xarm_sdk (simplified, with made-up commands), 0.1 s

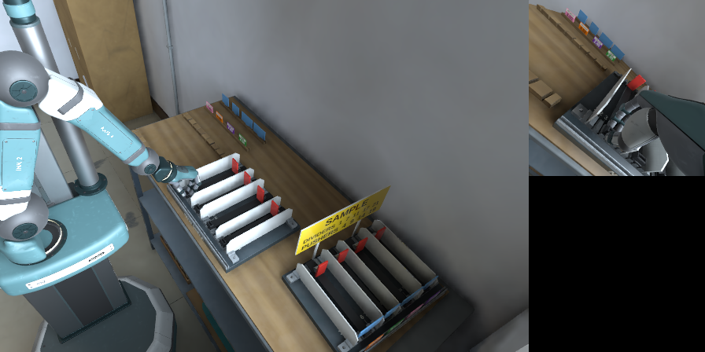R 44 420 64, 0 1 -100, 0 100 1, 5, tips 15 35 124, 23 56 125, 6 56 125. Base. Camera 778 112 948, -53 46 -72, 59 80 7
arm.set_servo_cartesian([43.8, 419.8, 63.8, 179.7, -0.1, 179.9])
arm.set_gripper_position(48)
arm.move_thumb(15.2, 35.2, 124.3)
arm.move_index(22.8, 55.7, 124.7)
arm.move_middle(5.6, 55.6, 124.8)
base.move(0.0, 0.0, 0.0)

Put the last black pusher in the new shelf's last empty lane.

arm.set_servo_cartesian([44.8, 419.8, 60.7, 180.1, -0.1, 179.9])
arm.set_gripper_position(0)
arm.move_thumb(15.2, 39.7, 122.8)
arm.move_index(22.8, 53.7, 124.2)
arm.move_middle(5.6, 53.1, 123.9)
